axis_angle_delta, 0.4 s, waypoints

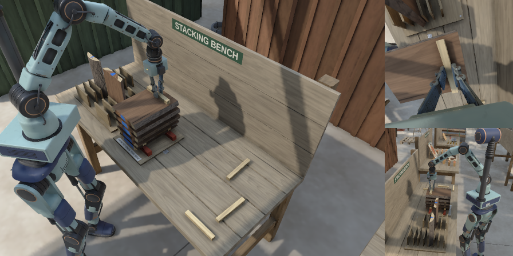R 407 379 254, 0 1 -100, 62 78 1, 19. Base. Camera 750 -767 1144, -11 72 -69, 99 16 1

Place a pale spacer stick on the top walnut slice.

position: 0.0 0.1 0.0; rotation: 0.15 -0.99 0.04 0.4; gripper: 4.2
base: 0.0 0.0 0.0
